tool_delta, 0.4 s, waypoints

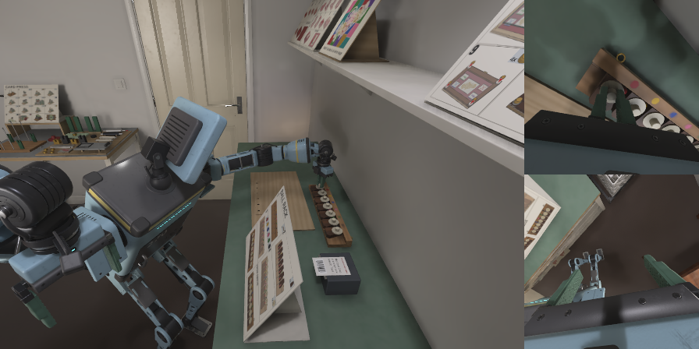R -318 408 292, 0 100 0, -47 0 -88, 110. L 306 736 1150, -1 100 0, 44 1 -90, 16. Base. Camera 793, 0 51 86, 100 0 0

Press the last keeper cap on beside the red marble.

R500500500 L501500511500500500484 B500500500
